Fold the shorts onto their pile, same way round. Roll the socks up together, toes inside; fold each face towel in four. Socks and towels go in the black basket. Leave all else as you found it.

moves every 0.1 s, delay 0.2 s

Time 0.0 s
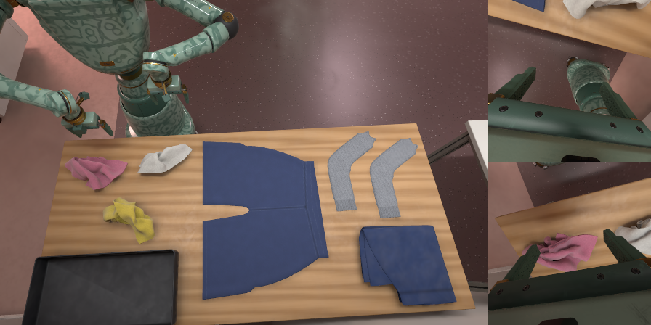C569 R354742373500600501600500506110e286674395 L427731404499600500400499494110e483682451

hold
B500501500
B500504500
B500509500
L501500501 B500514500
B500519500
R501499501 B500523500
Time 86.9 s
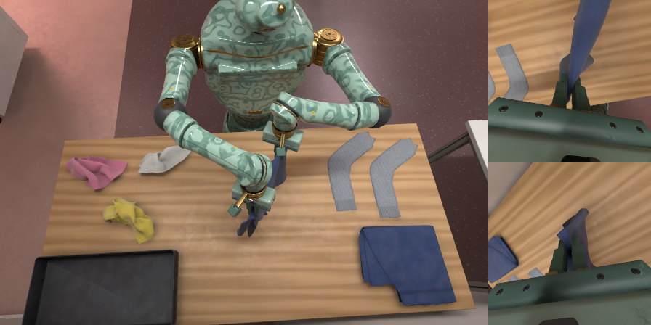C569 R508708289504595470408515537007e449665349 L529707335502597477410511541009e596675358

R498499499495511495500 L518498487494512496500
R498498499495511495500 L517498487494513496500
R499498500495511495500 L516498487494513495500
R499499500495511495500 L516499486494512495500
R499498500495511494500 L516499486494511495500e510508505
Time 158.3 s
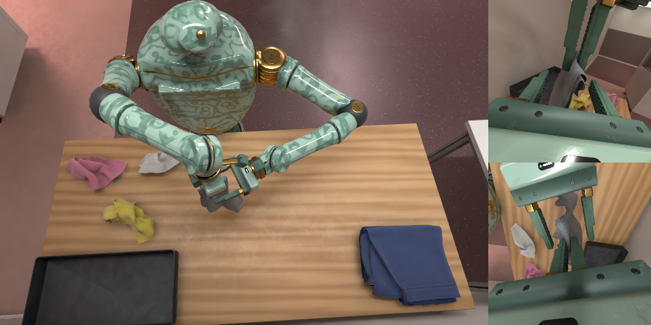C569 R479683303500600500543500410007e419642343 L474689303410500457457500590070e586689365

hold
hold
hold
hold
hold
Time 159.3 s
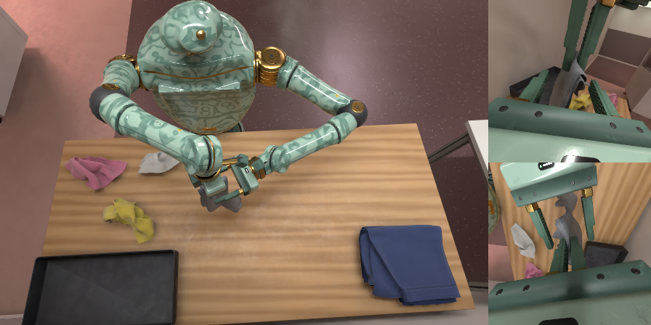C569 R479683303500600500543500410007e419642343 L474689303410500457457500590070e586689365

hold
hold
hold
hold
hold
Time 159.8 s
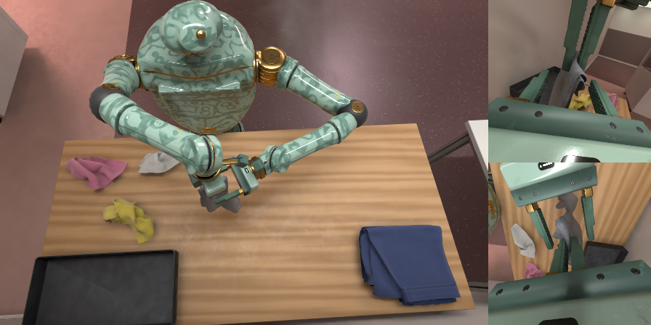C569 R479683303500600500543500410007e419642343 L474689303410500457457500590070e586689365

L499500501500500499485
hold
hold
hold
L500499500500500500485
hold
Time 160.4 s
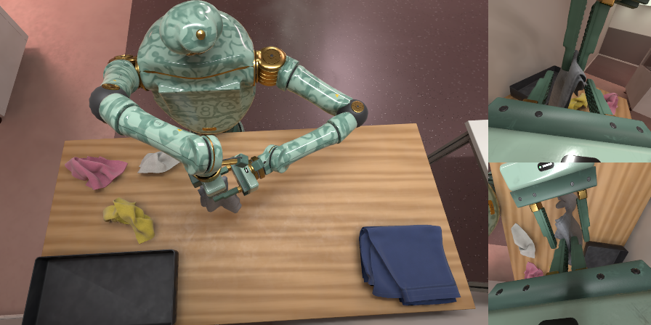C569 R479683303500600500543500410007e419642343 L474689303410500457457501590055e586689365

hold
hold
L500499501500500500490
L500499501500500500490
L500500501500500500493
hold
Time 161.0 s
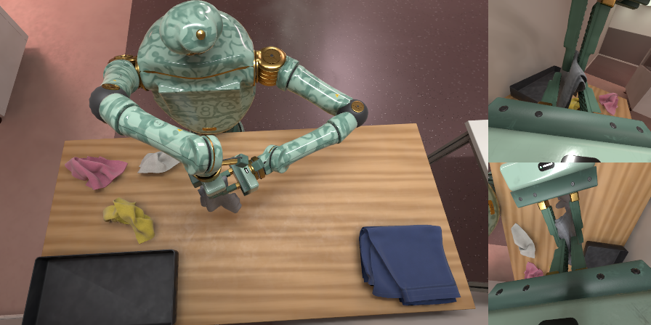C569 R479683303500600500543500410007e419642343 L474689303410500457457501590030e586688365

hold
hold
L500499500499500500490
hold
L499499501500500500497
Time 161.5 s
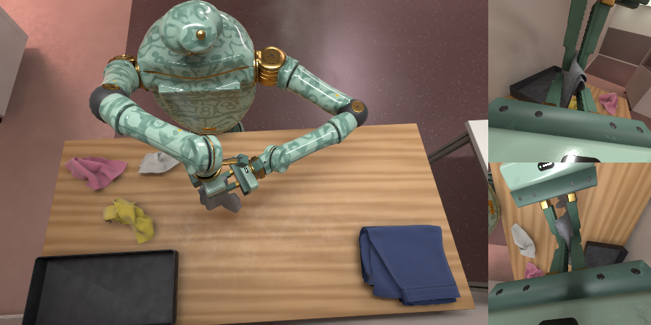C569 R479683303500600500543500410007e419642343 L474689303410500457457500590023e586689365

hold
hold
hold
L500500500500500500495
L500500500500500500495
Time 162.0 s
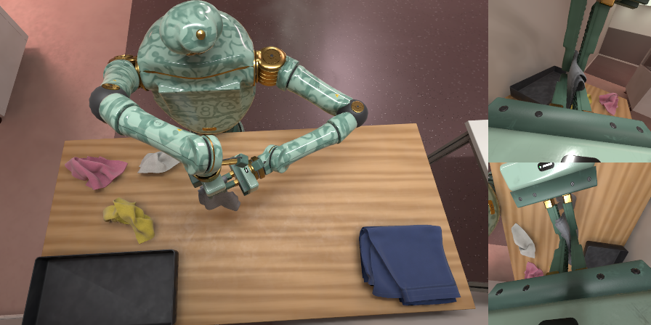C569 R479683303500600500543500410007e419641343 L474689303410500457457501590010e586689365

L500499501
hold
hold
L500499501500500500490
hold
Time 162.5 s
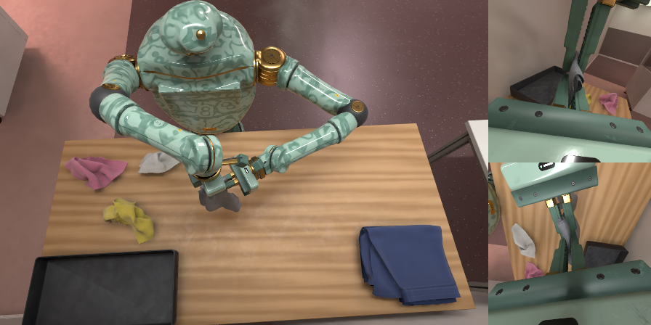C569 R479683304500600500543500410007e419641343 L474689303410500457457501590006e586689365

hold
hold
hold
hold
hold
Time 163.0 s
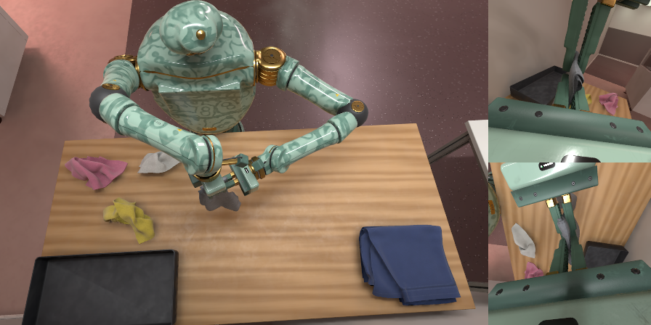C569 R479683304500600500543500410007e419641343 L474689303410500457457501590006e586688365

hold
hold
hold
hold
hold
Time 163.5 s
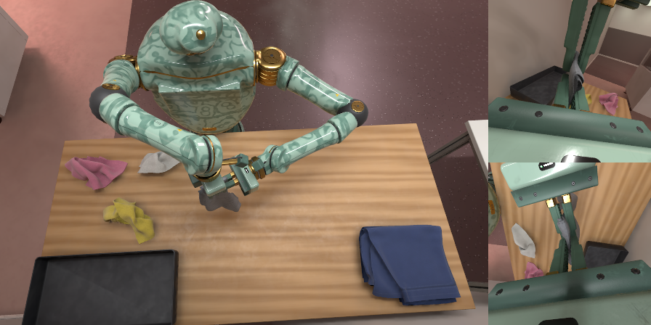C569 R479683304500600500543500410007e419641343 L474689303410500457457501590006e586688365

hold
hold
hold
R500500500500500500504
hold
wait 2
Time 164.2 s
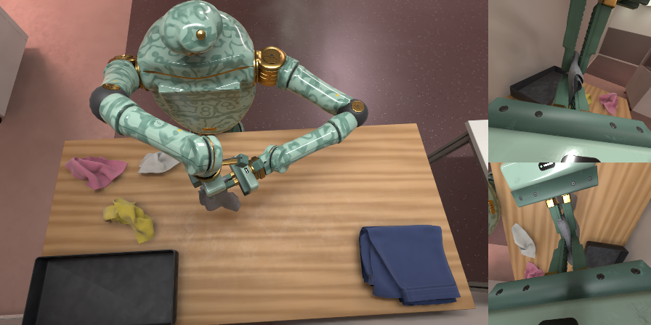C569 R479683303500600500543500410011e419642343 L474689303410500457457501590006e586688365

R499499500499500500521
hold
R500497501500500500517
R500496501
R499492501500500500513
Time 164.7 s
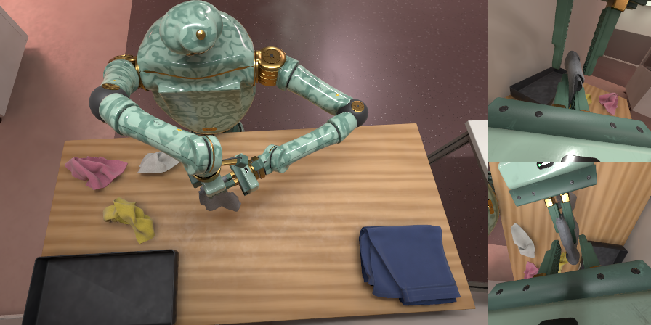C569 R479683303500600500543500410047e419641343 L474689303410500457457501590006e586688365

R497485500
R495481499500500500514
R494481498
R492483497500500500516
R488486495
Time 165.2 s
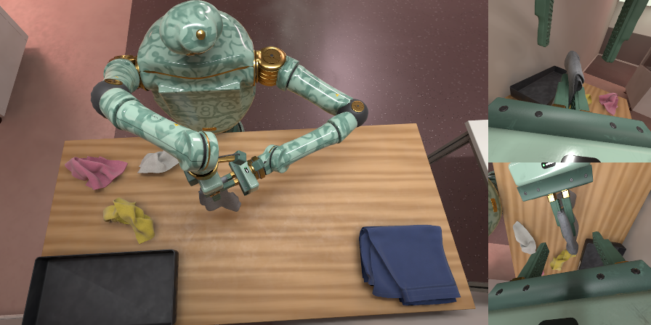C569 R478678303500600500543500410076e421640345 L474689303410500457457501590006e586688365

R486490494500500500508
R487494495
R491496496
R496498499
hold
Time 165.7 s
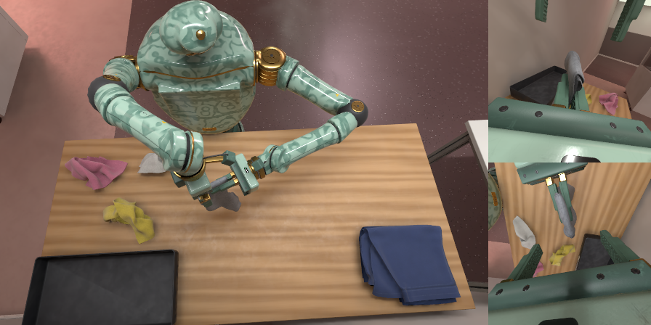C569 R471671300500600500543500410100e420638346 L474689303410500457457501590006e586688365

R500500501
hold
L500500501502500502500
L500500501509500505500
L500499500517500508500
L499499500526500512500
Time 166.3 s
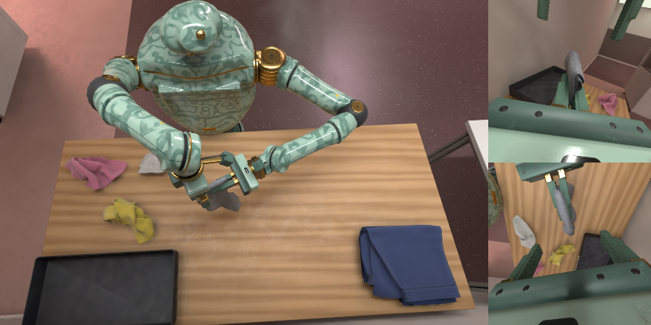C569 R471671300500600500543500410100e419637346 L474689303410500457457497590006e586689365

L499500501531500515500
L500500501533500516500
L500499501533500517500
L500499500533500517500
L500500500533500516500
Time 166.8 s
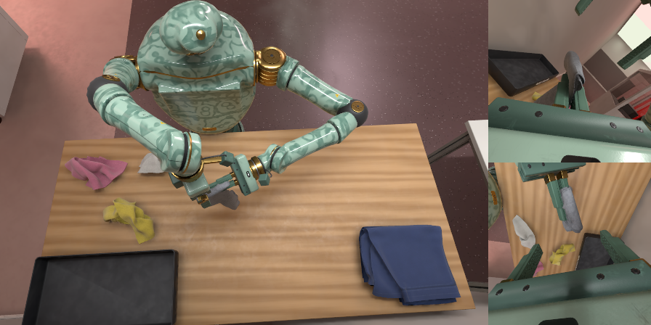C569 R471671300500600500543500410100e419637346 L474689303410500457464443574006e586689365

L500499500534500516500e500509501
L500500501534500516500
L500500501533500516500e498514500
L499499501533500517500e498516500
L499500501533500517500
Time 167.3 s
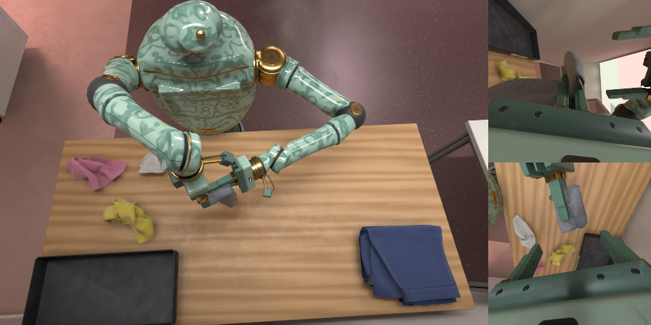C569 R471671300500600500543500410100e419637346 L474689303410501457488404524005e586692365

L500500501533500517500e498513500
L500499500533500516500
L500499501533500516500
L500499501534500517500
L500500501534499517500e498510501
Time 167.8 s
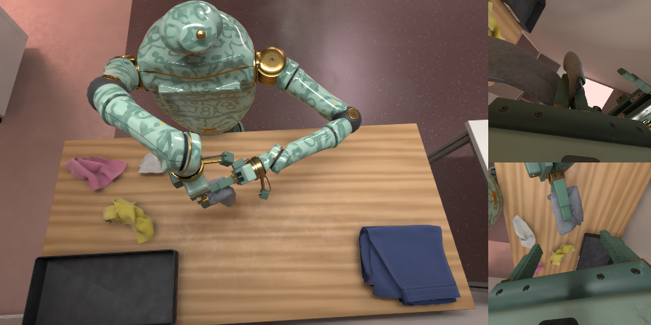C569 R471671300500600500543500410100e419638346 L474689303410500457517408464005e585699365

L500500500534499517500
L500500500534500517500
L500499500534500517500
L500499501533500516500
L499499501533500516500
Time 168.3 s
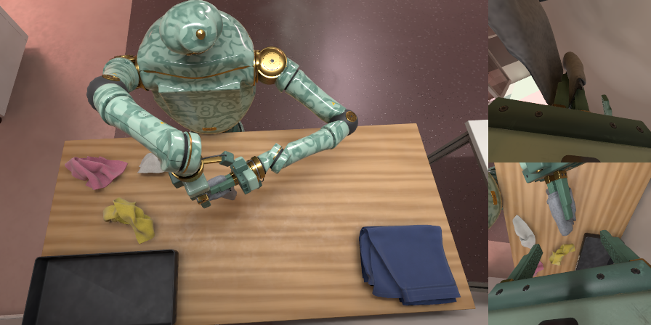C569 R471671300500600500543500410100e419637346 L474689303410500457539456419005e584704365

L499500501534500517500
L500500500534500517500e498505500
L500500500533500516500
L500500501534500516500
L500499501534500517500
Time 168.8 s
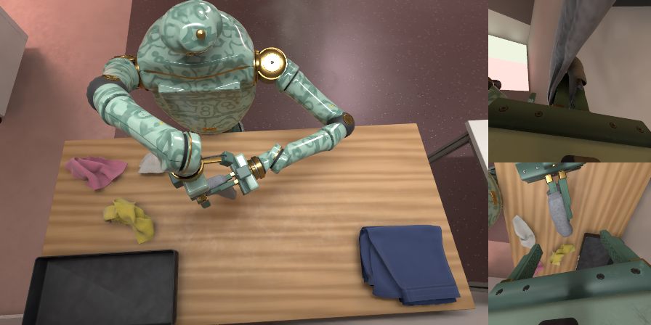C569 R471671300500600500543500410100e419637346 L474689303410500457542523412005e582708365

L500499501534500517500
L500500500533500516500
L499500500534500516500
L499499501533500516500
L500499501534500517500
